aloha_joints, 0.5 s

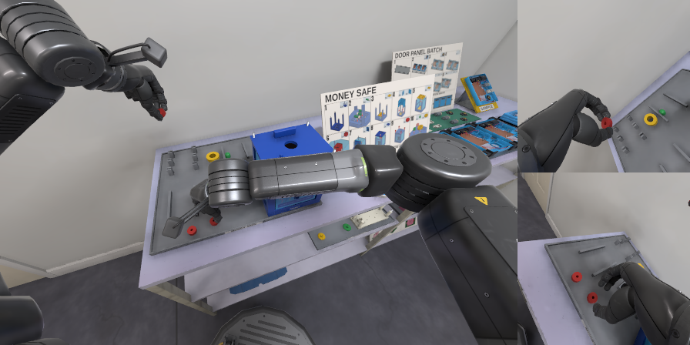R joints 101 -2 -92 104 61 -64 55, 362 204 61, 0 0 -100, 53 85 0, 34, tips 15 23 124, 24 71 126, 6 71 125, -10 40 66, -22 39 60. L joints 108 68 -65 119 61 -97 61, 501 346 272, 24 9 -97, -91 -33 -26, 17, tips 15 -31 125, 23 -62 125, 6 -64 125, -10 -43 56, -22 -42 51. Torso joints 190. Base. Head 12 38. Camera 154 20 473, 67 16 -73, 20 -98 -3
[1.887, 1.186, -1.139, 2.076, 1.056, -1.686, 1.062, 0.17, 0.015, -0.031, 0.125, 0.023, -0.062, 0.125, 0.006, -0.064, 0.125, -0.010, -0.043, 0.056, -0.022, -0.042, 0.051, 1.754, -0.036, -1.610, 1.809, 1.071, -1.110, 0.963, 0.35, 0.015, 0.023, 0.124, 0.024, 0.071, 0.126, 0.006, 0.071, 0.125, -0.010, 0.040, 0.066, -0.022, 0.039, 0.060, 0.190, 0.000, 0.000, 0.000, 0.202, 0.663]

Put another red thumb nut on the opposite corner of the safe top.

[1.890, 1.186, -1.137, 2.076, 1.058, -1.689, 1.061, 0.02, 0.016, -0.041, 0.122, 0.022, -0.057, 0.124, 0.006, -0.058, 0.122, -0.011, -0.043, 0.056, -0.022, -0.042, 0.051, 1.646, -0.036, -1.624, 1.802, 0.967, -1.123, 0.952, 0.35, 0.015, 0.022, 0.125, 0.024, 0.071, 0.126, 0.006, 0.071, 0.125, -0.010, 0.040, 0.066, -0.021, 0.039, 0.060, 0.189, 0.000, 0.000, 0.000, 0.201, 0.663]
